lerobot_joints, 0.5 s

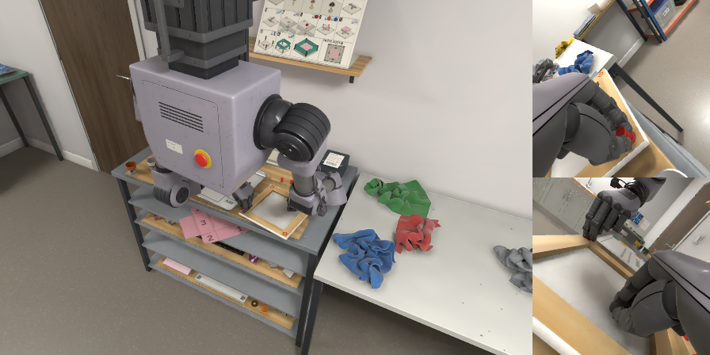R joints 21 -5 50 56 -83 -108, 426 -30 35, -4 40 -91, -10 91 41, 0, tips 15 48 121, 21 54 126, 5 49 124, -12 43 56, -28 41 51. L joints -10 -3 98 39 -91 -101, 301 132 49, 7 -10 -99, 16 98 -9, 0, tips 13 -39 124, 21 -56 125, 5 -47 123, -12 -43 56, -28 -40 51. Torso joints 737. Base. Camera -526 -490 1019, 67 42 -61, 54 -84 2
{"right_j1.pos": 21.2, "right_j2.pos": -5.3, "right_j3.pos": 49.8, "right_j4.pos": 56.5, "right_j5.pos": -83.0, "right_j6.pos": -108.0, "right_grip.pos": 0, "right_thumb_x.pos": 15.2, "right_thumb_y.pos": 47.7, "right_thumb_z.pos": 121.3, "right_index_x.pos": 21.0, "right_index_y.pos": 53.8, "right_index_z.pos": 126.0, "right_middle_x.pos": 5.0, "right_middle_y.pos": 48.8, "right_middle_z.pos": 123.6, "right_ring_x.pos": -11.8, "right_ring_y.pos": 43.1, "right_ring_z.pos": 55.7, "right_little_x.pos": -27.8, "right_little_y.pos": 40.5, "right_little_z.pos": 51.2, "left_j1.pos": -9.7, "left_j2.pos": -3.2, "left_j3.pos": 98.1, "left_j4.pos": 38.9, "left_j5.pos": -91.5, "left_j6.pos": -101.1, "left_grip.pos": 0, "left_thumb_x.pos": 13.1, "left_thumb_y.pos": -39.0, "left_thumb_z.pos": 123.7, "left_index_x.pos": 21.2, "left_index_y.pos": -55.6, "left_index_z.pos": 125.3, "left_middle_x.pos": 5.0, "left_middle_y.pos": -46.9, "left_middle_z.pos": 123.2, "left_ring_x.pos": -11.8, "left_ring_y.pos": -43.3, "left_ring_z.pos": 55.6, "left_little_x.pos": -27.8, "left_little_y.pos": -40.2, "left_little_z.pos": 50.6, "t1.pos": 737.2, "forward.pos": 0.0, "left.pos": 0.0, "turn_left.pos": 0.0}

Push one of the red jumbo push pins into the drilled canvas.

{"right_j1.pos": 21.5, "right_j2.pos": -5.2, "right_j3.pos": 48.0, "right_j4.pos": 56.3, "right_j5.pos": -82.2, "right_j6.pos": -108.8, "right_grip.pos": 0, "right_thumb_x.pos": 17.3, "right_thumb_y.pos": 60.6, "right_thumb_z.pos": 115.4, "right_index_x.pos": 20.0, "right_index_y.pos": 40.3, "right_index_z.pos": 120.8, "right_middle_x.pos": 5.0, "right_middle_y.pos": 40.8, "right_middle_z.pos": 119.8, "right_ring_x.pos": -11.7, "right_ring_y.pos": 43.1, "right_ring_z.pos": 55.6, "right_little_x.pos": -27.6, "right_little_y.pos": 40.6, "right_little_z.pos": 51.2, "left_j1.pos": -9.5, "left_j2.pos": -3.1, "left_j3.pos": 96.0, "left_j4.pos": 39.1, "left_j5.pos": -90.0, "left_j6.pos": -102.3, "left_grip.pos": 0, "left_thumb_x.pos": 19.1, "left_thumb_y.pos": -68.2, "left_thumb_z.pos": 109.7, "left_index_x.pos": 20.2, "left_index_y.pos": -38.7, "left_index_z.pos": 118.4, "left_middle_x.pos": 5.0, "left_middle_y.pos": -36.9, "left_middle_z.pos": 117.2, "left_ring_x.pos": -11.7, "left_ring_y.pos": -43.4, "left_ring_z.pos": 55.5, "left_little_x.pos": -27.3, "left_little_y.pos": -39.5, "left_little_z.pos": 51.1, "t1.pos": 735.8, "forward.pos": 0.1, "left.pos": -0.1, "turn_left.pos": 0.0}
